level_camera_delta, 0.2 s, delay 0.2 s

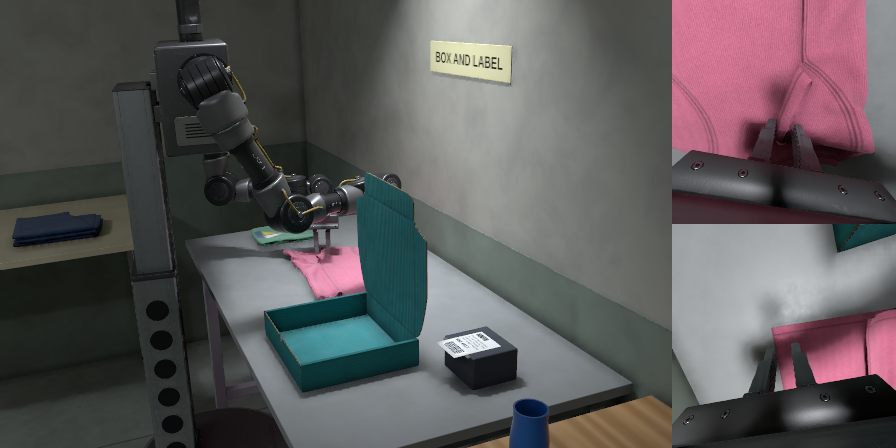R 124 690 1815, 5 98 -16, -95 0 -30, 22. L -76 754 2097, -1 100 -6, -100 0 4, 24. Base. Camera 781, -1 30 95, 100 4 0

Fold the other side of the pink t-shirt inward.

R500500500 L502470501498500498500 B500500500
